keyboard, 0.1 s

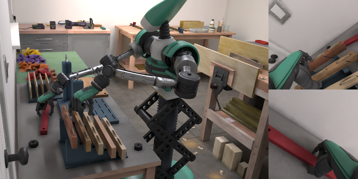R -451 713 1381, 0 100 -1, -97 0 -23, 26, tips 15 19 124, 15 75 125, 6 43 74, -10 40 66, -21 39 60. L -200 543 1078, -8 100 -2, 92 9 38, 46, tips 15 -5 124, 15 -87 125, 6 -44 74, -10 -40 66, -22 -39 59. Base. Camera 737, 2 36 93, 100 -6 0

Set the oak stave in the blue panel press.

R> f1 x5 index 0 -1 0 L> f4 x18 thumb 0 -3 0 index 0 4 0
